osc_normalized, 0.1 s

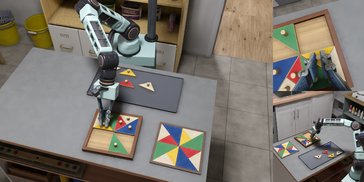R 667 -43 46, 45 -8 -89, -15 -99 1, 11. Camera 1375 163 1074, -66 -6 -75, -8 100 -1

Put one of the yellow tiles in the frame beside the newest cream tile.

[0.000, 0.000, 0.000, 0.000, 0.000, 0.000, 0.69]
